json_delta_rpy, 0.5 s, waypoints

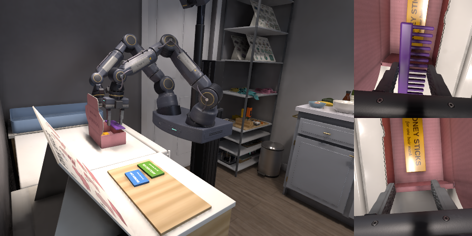R 483 -200 927, 3 34 -94, 100 -7 0, 60. L 495 -9 962, 9 0 -100, -99 6 -9, 47. Base. Camera 906 921 1271, -63 -73 -27, -77 64 5

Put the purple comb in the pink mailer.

{"right": {"position": {"x": 0.1, "y": -0.7, "z": -3.9}, "rotation": {"roll": -0.2, "pitch": 0.0, "yaw": -0.3}}, "left": {"position": {"x": -2.4, "y": -87.8, "z": -18.7}, "rotation": {"roll": -0.2, "pitch": 0.0, "yaw": -0.1}, "grip": 0.38}, "base": {"forward": 0.1, "left": -0.1, "turn_left": 0.0}}
